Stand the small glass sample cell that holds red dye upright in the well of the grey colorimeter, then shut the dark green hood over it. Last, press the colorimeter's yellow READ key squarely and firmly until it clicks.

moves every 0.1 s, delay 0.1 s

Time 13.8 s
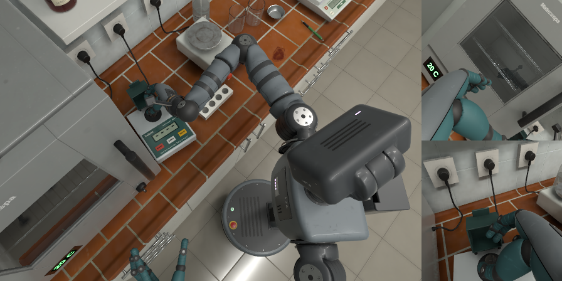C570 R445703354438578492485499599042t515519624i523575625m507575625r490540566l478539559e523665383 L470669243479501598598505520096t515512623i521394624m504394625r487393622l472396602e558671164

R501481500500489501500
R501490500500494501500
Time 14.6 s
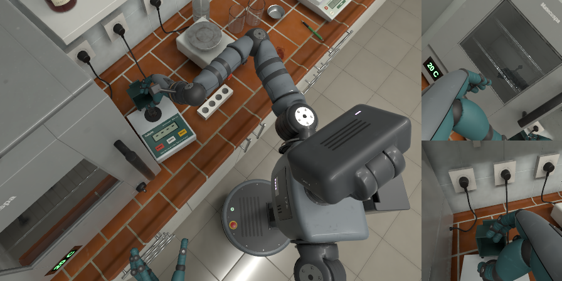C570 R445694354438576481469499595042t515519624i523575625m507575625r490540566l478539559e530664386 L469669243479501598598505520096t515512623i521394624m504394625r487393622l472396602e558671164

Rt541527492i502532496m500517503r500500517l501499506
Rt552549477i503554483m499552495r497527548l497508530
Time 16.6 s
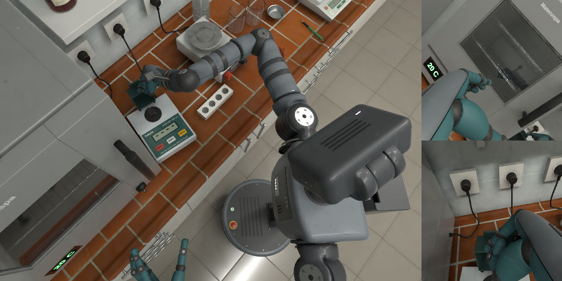C570 R438696364440576475462500592000t521544580i517549625m506544575r490540566l478539560e534665388 L469669243479501598598505520096t515512623i521394624m504394625r487393622l472396602e558671164

R481508532500495501500
R489514518
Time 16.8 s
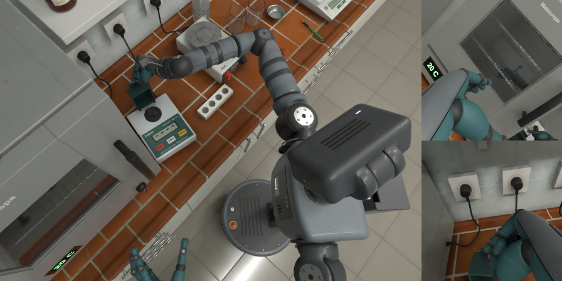C570 R432697373441575472458501591000t521544580i517548625m506544575r490540566l478539560e534666388 L469669243479501598598505520096t515512623i521394624m504394625r487393622l472396602e558671164

R497518506
R504513495
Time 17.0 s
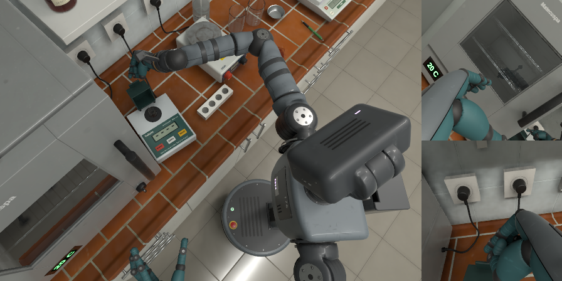C570 R429700378441575470455501589000t521544580i517548625m506544575r490540566l478539560e534666388 L469669243479501598598505520096t515512623i521394624m504394625r487393622l472396602e558671164

R509505489
R512497484
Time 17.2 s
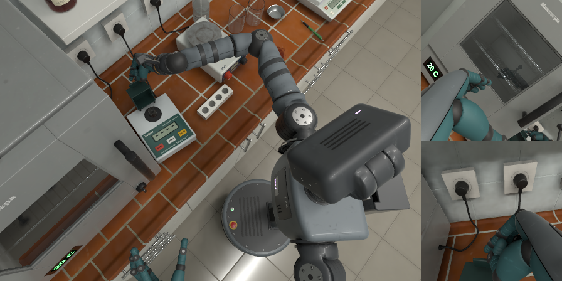C570 R429703378441575470455501589000t521544580i517548625m506544575r490540566l478539560e534667388 L469669243479501598598505520096t515512623i521394624m504394625r487393622l472396602e558671164

R514491481
R517490476
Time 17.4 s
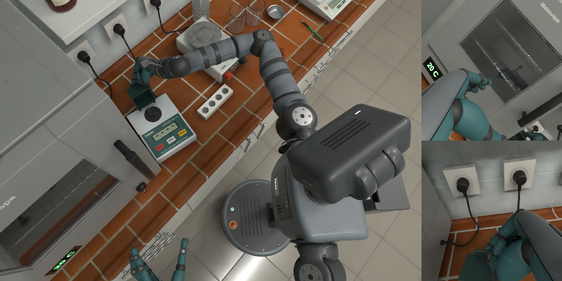C570 R431703374441575470455501589000t521544580i517548625m506544575r490540566l478539560e535667388 L469669243479501598598505520096t515512623i521394624m504394625r487393622l472396602e558671164

R520492472i500499500
R522497469
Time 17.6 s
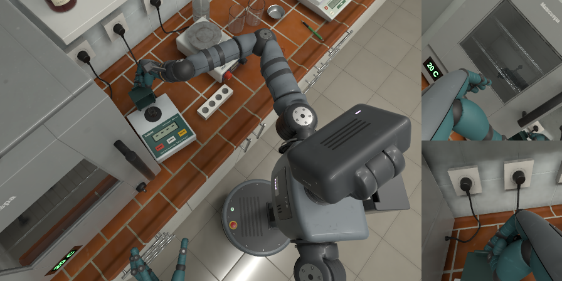C570 R435701369441575470456500590000t521544580i517549625m506544575r490540566l478539560e537667389 L469669243479501598598505520096t515512623i521394624m504394625r487393622l472396602e558671164

R522502469
R521509472e499499499
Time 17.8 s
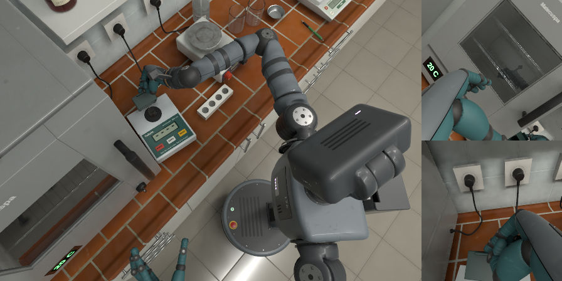C570 R438700364441575470456500590000t521544580i517549625m506544575r490540566l478539560e537667389 L469669243479501598598505520096t515512623i521394624m504394625r487393622l472396602e558671164

R519513474e497499498
R516516478e495501499
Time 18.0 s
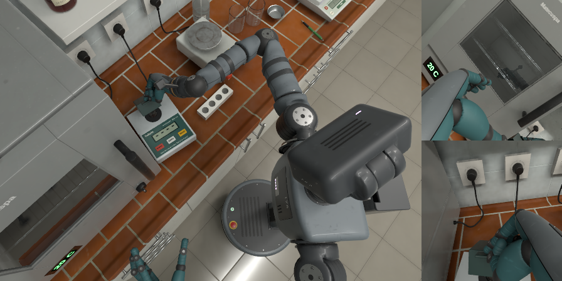C570 R443701358441575470456500590000t521544580i517547624m506544575r490540566l478539560e538667389 L470669243479501598598505520096t515512623i521394624m504394625r487393622l472396602e558671164

R514517482e494503498
R511516486e494503499
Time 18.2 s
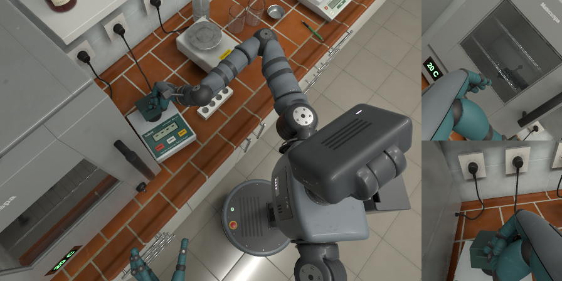C570 R448705351441575470456500590000t521544580i517547624m506544575r490540566l478539560e537667389 L469669243479501598598505520096t515512623i521394624m504394625r487393622l472396602e558671164

R508514490e494502499
R505511494
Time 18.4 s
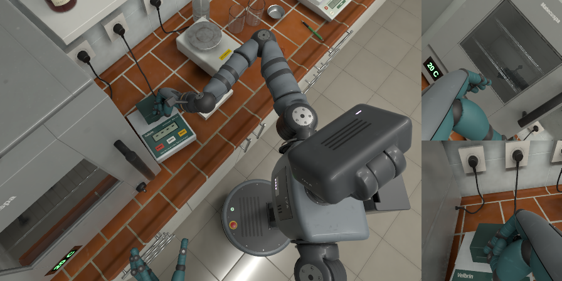C570 R450709348441575470456500590000t521544580i517547624m506544575r490540566l478539560e536668388 L469669243479501598598505520096t515512623i521394624m504394625r487393622l472396602e558671164

R504507496
R503506497
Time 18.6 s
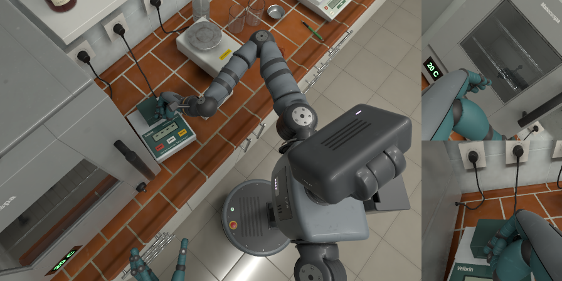C570 R451712347441575470455500590000t521544580i517547624m506544575r490540566l478539560e535668388 L469669243479501598598505520096t515512623i521394624m504394625r487393622l472396602e558671164

R503505497
hold
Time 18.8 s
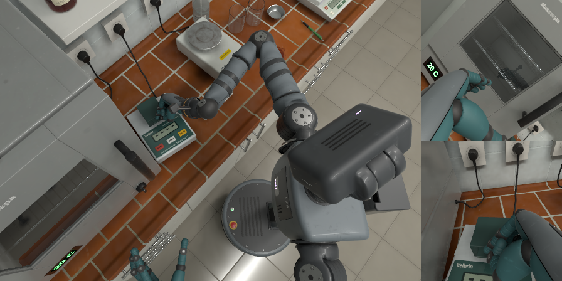C570 R452713346441575470456500590000t521544580i517547624m506544575r490540566l478539560e535668388 L469669243479501598598505520096t515512623i521394624m504394625r487393622l472396602e558671164

R503502498i500502501
R503497497
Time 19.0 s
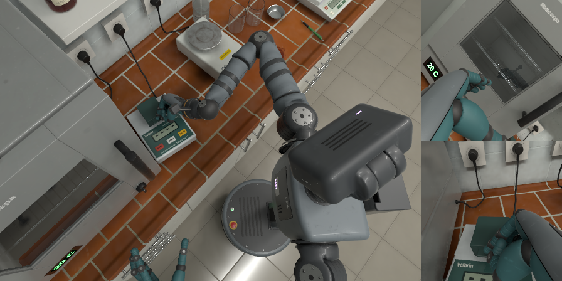C570 R452713346440575470456500590000t521544580i517547624m506544575r490540566l478539560e534668388 L470669243479501598598505520096t515512623i521394624m504394625r487393622l472396602e558671164

R504492496500499499500
R507487494502495500500
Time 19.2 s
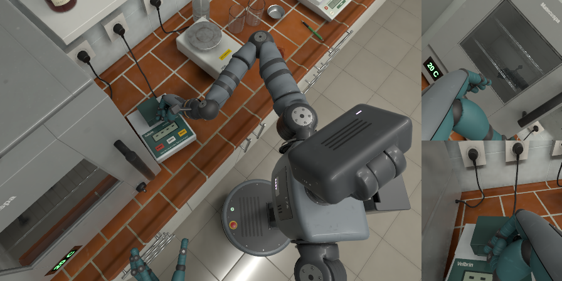C570 R453713345441575470456501590000t521544580i517548625m506544575r490540566l478539560e534668388 L469669243479501598598505520096t515512623i521394624m504394625r487393622l472396602e558671164

R511487493503490500500
R512492495504486501500i500499500
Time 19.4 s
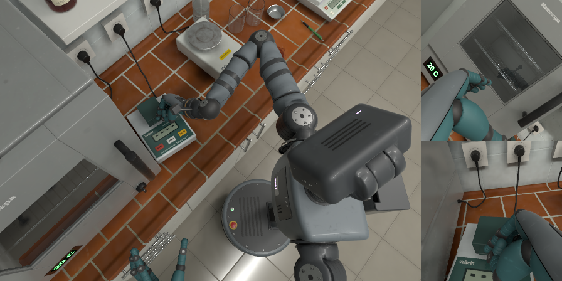C570 R454710344442576469453499588000t521544580i517549625m506544575r490540566l478539560e535668388 L469669243479501598598505520096t515512623i521394624m504394625r487393622l472396602e558671164

R511497497505483501500
R511500498505482500500
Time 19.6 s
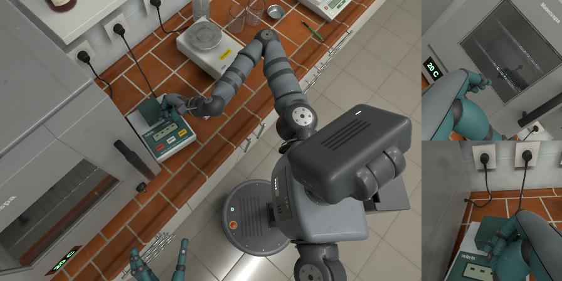C570 R456708343444576467446498584000t521544580i517549625m506544575r490540566l478539560e540668389 L469669243479501598598505520096t515512623i521394624m504394625r487393622l472396602e558671164

R510501498505483500500
R510502499505483500500
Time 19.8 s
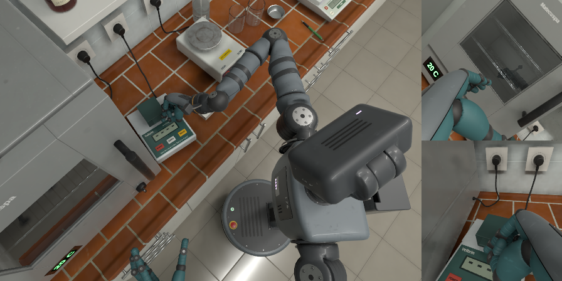C570 R459708342450578462433493574000t521544580i518547624m506544575r490540566l478539560e546668391 L470669243479501598598505520096t515512623i521394624m504394625r487393622l472396602e558671164

R510502499505482500500
R510501498505482500500
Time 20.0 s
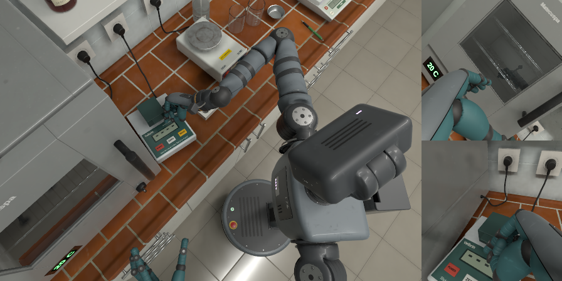C570 R461709342455579459424490564000t521544580i518547624m506544575r490540566l478539560e551668391 L469669243479501598598505520096t515512623i521394624m504394625r487393622l472396602e558671164

R510501498506483501500
R510502498506483501500e514503498
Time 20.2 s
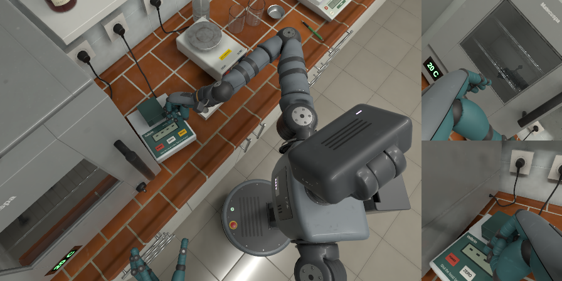C570 R463709341461581456416488552000t521544580i518547624m506544575r490540566l478539560e556668391 L470669243479501598598505520096t515512623i521394624m504394625r487393622l472396602e558671164

R510502498505482500500
R510503498505483500500
